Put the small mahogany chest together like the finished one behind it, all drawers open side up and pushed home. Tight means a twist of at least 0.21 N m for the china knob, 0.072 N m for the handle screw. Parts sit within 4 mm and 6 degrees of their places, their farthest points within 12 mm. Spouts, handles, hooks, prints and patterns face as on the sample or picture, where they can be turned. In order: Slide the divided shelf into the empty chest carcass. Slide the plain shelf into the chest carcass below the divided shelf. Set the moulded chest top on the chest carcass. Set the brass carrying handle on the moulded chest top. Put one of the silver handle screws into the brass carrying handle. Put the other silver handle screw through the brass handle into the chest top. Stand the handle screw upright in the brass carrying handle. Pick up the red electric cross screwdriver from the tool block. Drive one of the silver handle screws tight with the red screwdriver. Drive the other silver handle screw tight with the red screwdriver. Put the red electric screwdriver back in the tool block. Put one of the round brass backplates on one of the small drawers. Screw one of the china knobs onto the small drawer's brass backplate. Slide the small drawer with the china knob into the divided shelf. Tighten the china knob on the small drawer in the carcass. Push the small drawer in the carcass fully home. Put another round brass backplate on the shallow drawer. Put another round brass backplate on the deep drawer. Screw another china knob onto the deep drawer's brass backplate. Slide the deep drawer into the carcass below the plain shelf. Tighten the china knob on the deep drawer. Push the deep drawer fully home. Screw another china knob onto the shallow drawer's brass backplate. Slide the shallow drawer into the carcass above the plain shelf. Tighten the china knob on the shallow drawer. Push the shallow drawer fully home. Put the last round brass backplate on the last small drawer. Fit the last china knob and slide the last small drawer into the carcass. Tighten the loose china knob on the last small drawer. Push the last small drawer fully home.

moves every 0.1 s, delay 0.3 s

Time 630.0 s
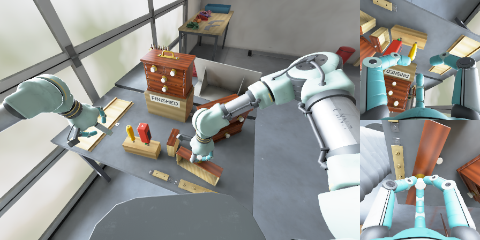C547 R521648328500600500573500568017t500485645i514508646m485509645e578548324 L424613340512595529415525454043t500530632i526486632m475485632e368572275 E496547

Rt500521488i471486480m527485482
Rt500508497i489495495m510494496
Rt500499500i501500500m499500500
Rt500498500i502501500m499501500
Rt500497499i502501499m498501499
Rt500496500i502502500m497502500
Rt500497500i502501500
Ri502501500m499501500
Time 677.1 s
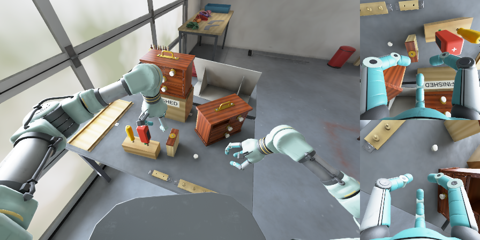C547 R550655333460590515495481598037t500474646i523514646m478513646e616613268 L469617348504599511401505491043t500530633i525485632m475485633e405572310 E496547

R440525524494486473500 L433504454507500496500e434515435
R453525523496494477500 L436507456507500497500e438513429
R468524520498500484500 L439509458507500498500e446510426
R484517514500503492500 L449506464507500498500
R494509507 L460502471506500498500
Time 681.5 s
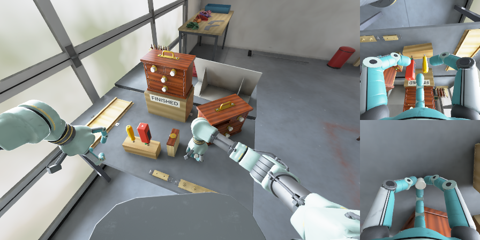C547 R522680347500600500465500594017t500484645i515509646m485508646e573620298 L427618320512595529401515492043t500530633i525485632m475485633e363575264 E496547

R501497499
R501489499
R501479499500499500500
R499470500500493500500
R497465501500484500500e501487512
R493462503500469500500e497484515
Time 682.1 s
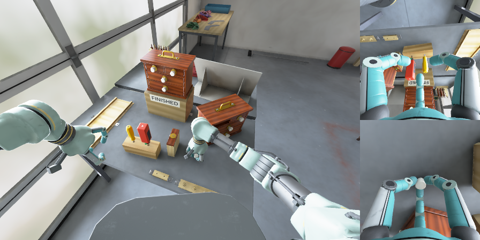C547 R522676347500600500465500594017t500485645i515509646m485508646e574619299 L427618320512595529401515492043t500530633i525485632m475485633e363575264 E496547

R490460504500457500500e494482518
R487462506500448500500e490481519
R486465506500444500500e488483518
R485469506499443500500e485485516
R485471506499443500500e483486515
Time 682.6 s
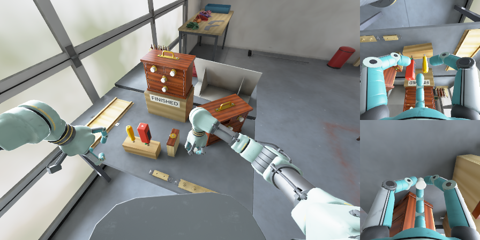C547 R518661349500600500423500564017t500485645i515509646m485508646e574612305 L427618320512595529401515492043t500530633i525485632m475485633e363575264 E496547

R485473506500443500500e482488513
R485475507500443500500e481489511
R485477507500444500500e479491510
R485479507500444500500e478492509
R485480506500443500500e481488510
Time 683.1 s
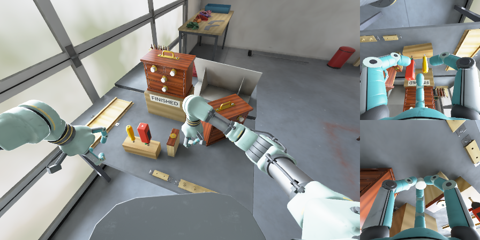C547 R512651351500600500400500494017t500485645i515509646m485508646e568607311 L427618320512595529401515492043t500530633i525485632m475485633e363575264 E496547

R485482506500443500500e482487510
R485483507500443500500e483486510
R484485506500443500500e483487509
R485486506500443501500i467479470m534483471
R485487506500443501500e483488507
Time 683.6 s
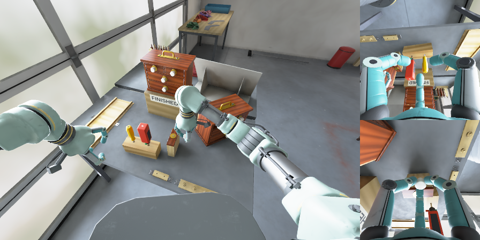C547 R505643355500600500436500423017t500485645i515509646m485508646e561602315 L427618320512595529401515492043t500530633i525485632m475485633e363575264 E496547

R485489506500443501500e480491505
R485491507501443500500e477494503
R485494506501443500500e478495502
R486497506501443500500e478497501
R486501506500444500500
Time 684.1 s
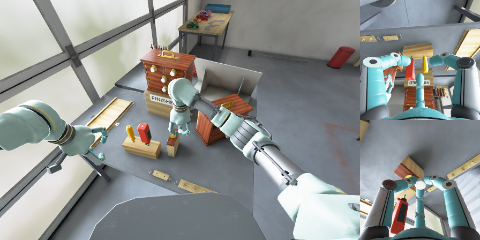C547 R498638358500600500521500402017t500484645i515509646m486508645e554597318 L427618320512595529401515492043t500530633i525485632m475485633e363575264 E496547

R487505505500446500500
R490509504500452500500
R493510502500461501500i466479470m534483473
R496507501500476501500
R499503500
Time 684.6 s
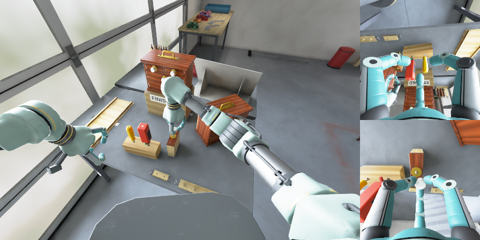C547 R492640361500600500583499445017t500484645i515509646m486508645e545598317 L427618319512595529401515492043t500530633i525485632m475485633e363575264 E496547

R501500499501496500500
hold
R501498498
hold
hold
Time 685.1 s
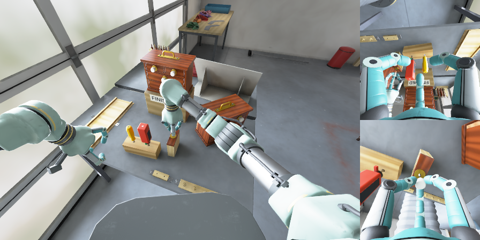C547 R491642362500600500591500459017t500484645i515509646m486508645e543599316 L427618320512595529401515492043t500530633i525485632m475485633e363575264 E496547

hold
hold
R501498498
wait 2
R501505497
R500511497
R500514497500500499500
R500511498
R501508498
